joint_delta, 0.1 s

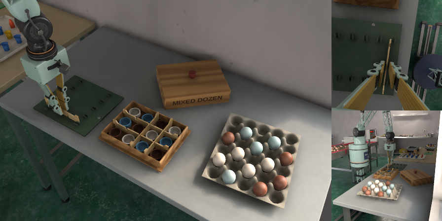R joints 21 45 123 1 12 -110, 624 -228 39, 0 0 -100, -100 4 0, 16. Torso joints 230. Base. Camera 128 -983 876, 59 36 -72, 53 -85 1

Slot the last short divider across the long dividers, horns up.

R500500500500500500484
